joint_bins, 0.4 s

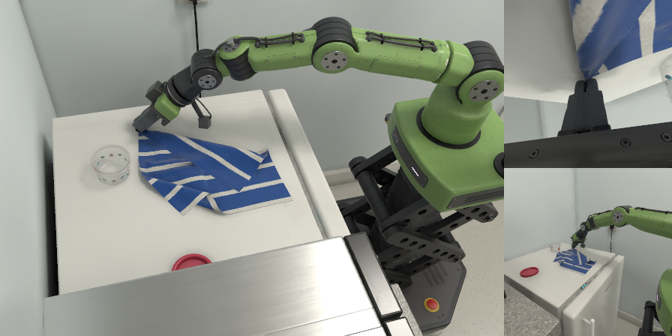R joints 13 73 -5 41 -4 23 16, 720 -171 23, 66 -16 -73, 37 92 14, 2. Torso joints 177. Camera 744 668 882, -22 -59 -78, -96 26 7

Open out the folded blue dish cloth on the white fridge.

128 128 128 128 128 128 128 43 128
